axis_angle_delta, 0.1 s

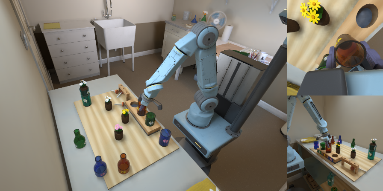R 417 -169 116, 25 -22 -94, -66 -75 0, 57. Base. Camera 790 405 762, -44 -65 -62, -85 52 6

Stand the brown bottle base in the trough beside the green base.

position: 0.0 0.0 -0.7; rotation: -0.69 0.70 -0.15 0.1; gripper: 5.2
base: 0.0 0.0 0.0
